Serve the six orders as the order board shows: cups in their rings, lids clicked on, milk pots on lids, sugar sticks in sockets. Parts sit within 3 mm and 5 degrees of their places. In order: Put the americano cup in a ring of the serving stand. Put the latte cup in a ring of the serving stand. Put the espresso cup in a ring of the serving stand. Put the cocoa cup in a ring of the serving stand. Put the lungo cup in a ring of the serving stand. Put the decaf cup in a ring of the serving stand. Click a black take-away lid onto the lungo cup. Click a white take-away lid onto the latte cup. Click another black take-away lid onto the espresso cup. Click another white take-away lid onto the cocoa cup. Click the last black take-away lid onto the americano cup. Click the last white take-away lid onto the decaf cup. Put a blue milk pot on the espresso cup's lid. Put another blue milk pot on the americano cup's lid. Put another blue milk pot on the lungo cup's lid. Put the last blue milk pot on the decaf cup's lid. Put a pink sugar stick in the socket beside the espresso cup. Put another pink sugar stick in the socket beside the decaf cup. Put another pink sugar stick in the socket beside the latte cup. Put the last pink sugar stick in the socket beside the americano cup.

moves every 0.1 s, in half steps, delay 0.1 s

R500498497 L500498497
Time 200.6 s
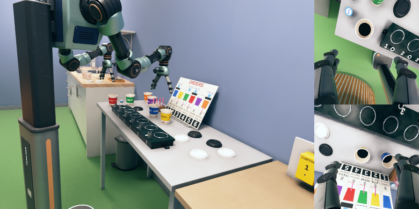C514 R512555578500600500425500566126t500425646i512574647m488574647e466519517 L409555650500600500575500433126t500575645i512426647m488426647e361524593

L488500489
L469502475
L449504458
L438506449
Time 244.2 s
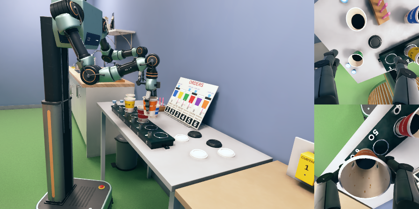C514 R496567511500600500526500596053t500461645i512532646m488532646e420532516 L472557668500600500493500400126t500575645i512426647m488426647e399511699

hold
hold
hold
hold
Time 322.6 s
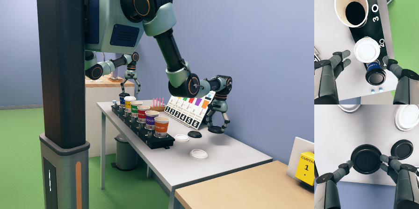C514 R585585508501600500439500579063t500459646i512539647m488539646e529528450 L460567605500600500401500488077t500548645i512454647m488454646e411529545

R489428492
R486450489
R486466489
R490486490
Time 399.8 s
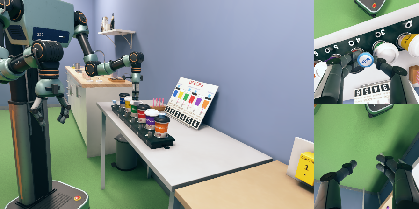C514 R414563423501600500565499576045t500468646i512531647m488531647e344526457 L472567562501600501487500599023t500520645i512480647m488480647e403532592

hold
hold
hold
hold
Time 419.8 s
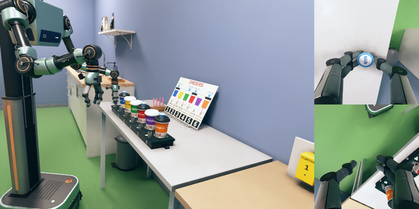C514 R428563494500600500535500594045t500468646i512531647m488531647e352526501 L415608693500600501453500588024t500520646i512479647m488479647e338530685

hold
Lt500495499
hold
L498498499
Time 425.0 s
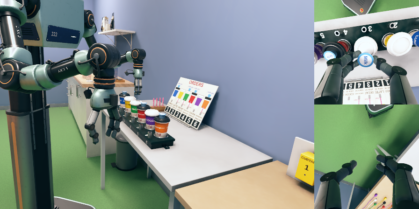C514 R465563397500600500551500586045t500468646i512531647m488531647e392526418 L473562579500600501470500595023t500520646i512480647m488480647e405524616

hold
hold
L496512502
L496526502
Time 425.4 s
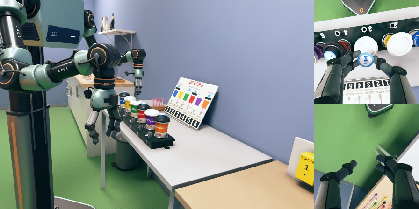C514 R465562397500600500551500586045t500468646i512531647m488531647e392526418 L473562579500600501470500595023t500520646i512480647m488480647e405524616

L496530502498500501500
L496526502
L496522502
L498518501t500496499m500502500
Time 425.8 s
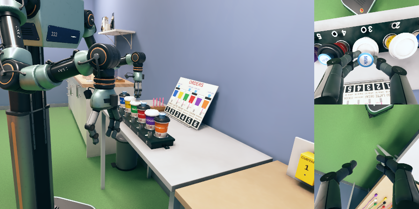C514 R465563397500600500551500586045t500468646i512531647m488531647e392526418 L473568580500600500470500595023t500520646i512480647m488480647e403525615

L498514501t500499500i500501500m500501500
L497512499t500501500i500499500m500499500
L497512499t500502500i500498500m500498500
L498510501t500503500i500497500m500497500
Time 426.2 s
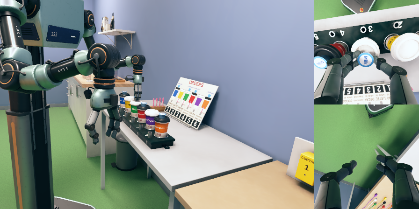C514 R465562397500600500551500586045t500468646i512531647m488531647e392526418 L473572580500600500470500595025t500521646i512479647m488479647e402526613

L498506501
hold
hold
hold
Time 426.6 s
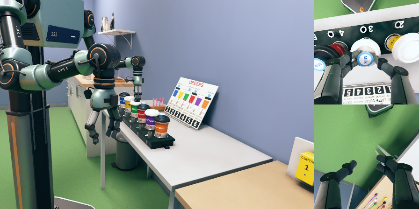C514 R465563397500600500551500586045t500468646i512531647m488531647e392526418 L473573580500600500470500596030t500524646i512477647m488477647e401527612

L498498501t500500499i500500499m500501499
L499498503t500503499i500498499m500498499
L499496503m500497500
L498494501t500504500i500497500m500496500
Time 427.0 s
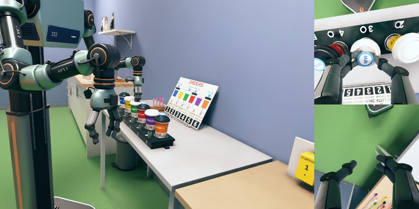C514 R465563397500600500551500586045t500468646i512531647m488531647e392526418 L473573580500600500470500595031t500524646i512476647m488477646e401527612

L498492501t500504500i500496500m500496500
L498490501t500504500i500496500m500496500
L498490501t500504500i500495500m500496500
L497490499m500497500
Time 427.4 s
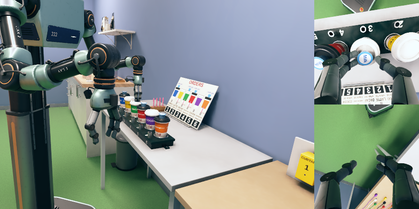C514 R465563397500600500551500586045t500468646i512531647m488531647e392526418 L473572580500600500470500595040t500529645i512472647m488472646e401526613

Li500498500
L498496501
hold
hold
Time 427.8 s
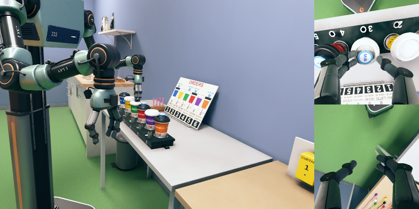C514 R465563397500600500551500586045t500468646i512531647m488531647e392526418 L473571580500600500470500595045t500532645i512469647m488470646e402526613

L497466499
L497438499
L496448502
hold
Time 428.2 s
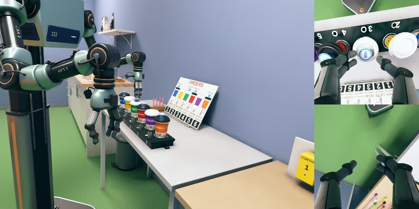C514 R465563397500600500551500586045t500468646i512531647m488531647e392526418 L473565580500600500470500596045t500532645i512469647m488469646e404524616

hold
hold
B500501502
B501503508
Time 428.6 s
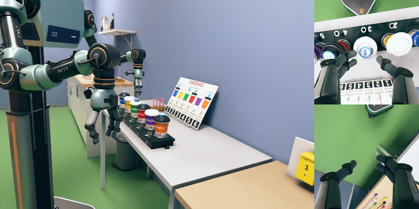C514 R465562397500600500551500586045t500468646i512531647m488531647e392526418 L473563580500600500470500595045t500532645i512469647m488469646e405522618

L498498501 B502507518
B502511528
L501500506500500500500 B503514537
B504517545
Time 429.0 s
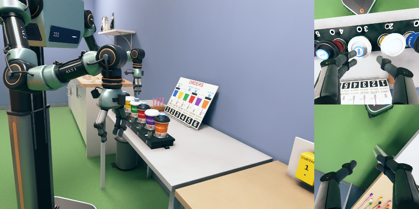C514 R472563403500600500547500588045t500468646i512531647m488531647e397526422 L471562587500600500466500594045t500532645i512469647m488469646e401523622

L497500503 B505521554
B504524561
B505527568
B505529574
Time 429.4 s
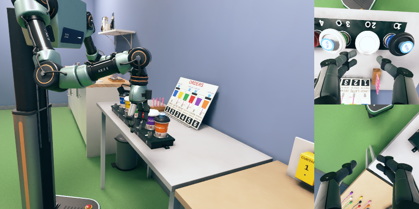C514 R491563429500600500534500594045t500468646i512531647m488531647e414526436 L463562610500600500452500588045t500532645i512469647m488469646e389523634

B505530577
B505531581
B506533586
B506533586
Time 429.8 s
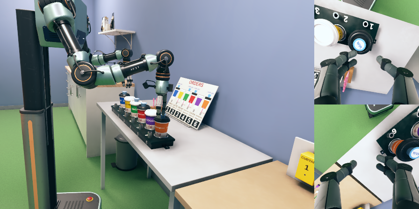C514 R511563472500600500512500599045t500468646i512531647m488531647e435526461 L444563642500600500434500575045t500532645i512469647m488469646e366523649

B505534586
B505533584
B505532582
B506530579
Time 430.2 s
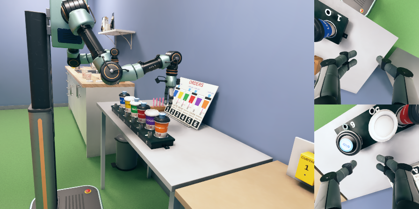C514 R522563523500600500487500599045t500468646i512531647m488531647e451526494 L415563672500600500418500557045t500532645i512469647m488469646e338523659

B505529577
B505527570
B504524563
B505522557
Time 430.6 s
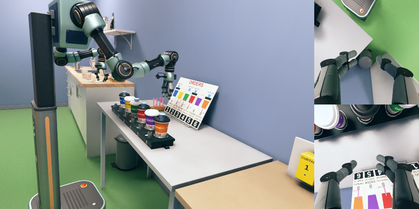C514 R521562569500600500466500594045t500468646i512531647m488531647e458526525 L384563691500600500407500538045t500532645i512469647m488469646e312523662

B504519549
B503516540
B502512531
B502508522
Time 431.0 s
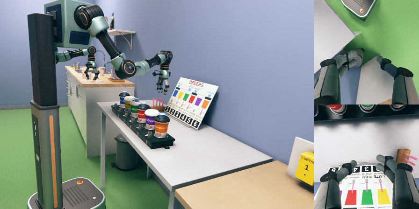C514 R514562600500600500453500588045t500468646i512531647m488531647e458526547 L362563701500600500403500524045t500532645i512469647m488469646e295523662

B501504511
hold
hold
hold
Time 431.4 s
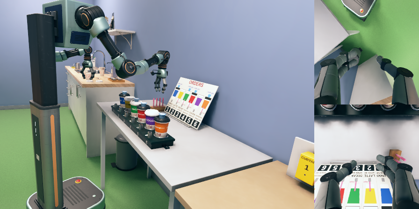C514 R512562608500600500449500586045t500468646i512531647m488531647e458526553 L355563703500600500402500520045t500532645i512469647m488469646e290523661

hold
hold
hold
R490488527500490500500t500509500i500491500m500494500
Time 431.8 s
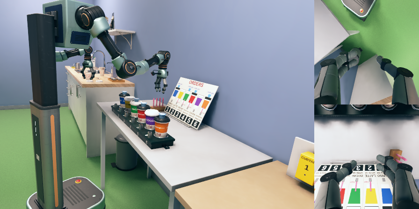C514 R512563607500600500449500586045t500468646i512531647m488531647e458526553 L355563702500600500402500520045t500532645i512469647m488469646e290523661

R482480559500478500500t500511500i500489500
R476482589500468500500t500505500i500494500
R470490604500462500500t500505500i500495500m500494500
R466502613500458500500t500501500i500498500m500499500
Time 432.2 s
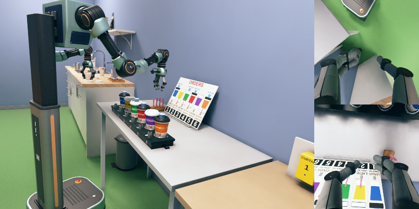C514 R510560618500600500438500579030t500477646i512522647m488525647e456525564 L355562702500600500402500520045t500532645i512469647m488469646e290523661

R466516609501458498500t500505499i500496499m500497499
R472544593501464498500t500501500i500499500m500497500
R479566574501470498500m500497500
R487576542500482500500
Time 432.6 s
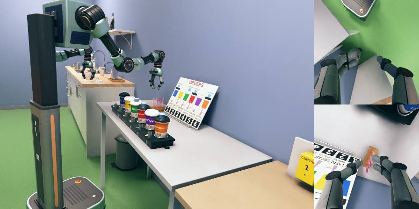C514 R503564641500600500419500558024t500480645i512520647m488522646e450521583 L355563703500600500402500520045t500532645i512469647m488469646e290523661

R493570520501492498500
R500544503501498498500
R500516497
hold
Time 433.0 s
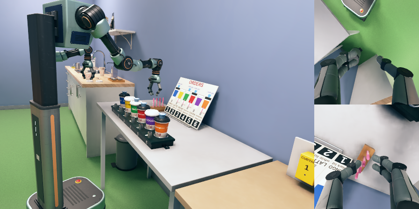C514 R501578647500600499414501550024t500479646i512520647m488520647e449518588 L355563702500600500402500520045t500532645i512469647m488469646e290523661

R498498496
R500500497
R495514497502500501500
R489530495
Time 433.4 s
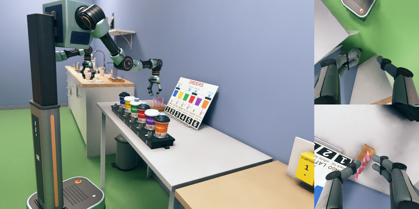C514 R501578647500600500414500551024t500479646i512520647m488520647e448519587 L355563702500600500402500520045t500532645i512469647m488469646e290523661

R490540493
R495540497
R500536497
R500530497
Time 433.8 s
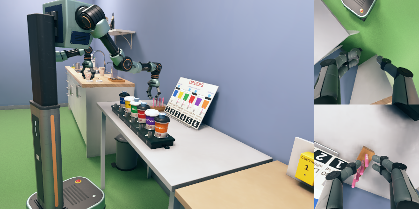C514 R500586647500600500414500550024t500479646i512520647m488520647e448519587 L355563702500600500402500520045t500532645i512469647m488469646e290523661

R500518497
hold
hold
Rt500504500i500495500m500496500
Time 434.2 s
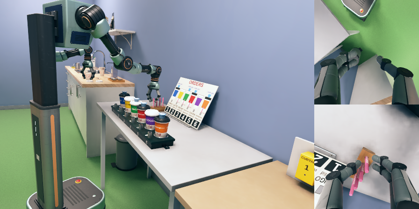C514 R500590647500600500414500551024t500479646i512520647m488520647e448519587 L355563702500600500402500520045t500532645i512469647m488469646e290523661

Rt500505500i500494500m500495500
Rt500505500m500495500
Rt500505500i500494500m500495500
Rt500505500i500494500m500495500
